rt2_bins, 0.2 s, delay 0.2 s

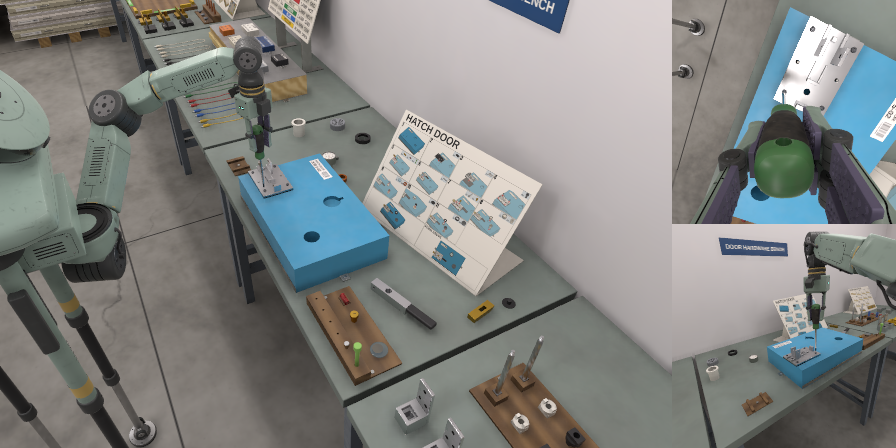R 695 185 273, 0 0 -100, 92 40 0, 30. Base. Camera 349 -979 1042, 33 67 -67, 89 -45 0

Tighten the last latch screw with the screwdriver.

0 130 126 126 130 127 129 253 128 128 128
